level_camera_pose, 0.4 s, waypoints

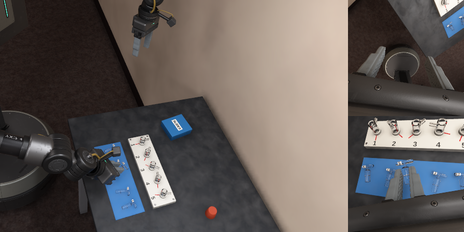R 13 974 575, 54 72 44, 63 0 -77, 13. L 39 760 951, -3 98 -17, -44 -17 -88, 75. Camera 1041, 16 75 64, 98 -21 0
R503743394554572544563500423013 L510690488497598483456483412075

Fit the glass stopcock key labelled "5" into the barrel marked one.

R502735403565555552563499422000 L511697468492591459450460423051
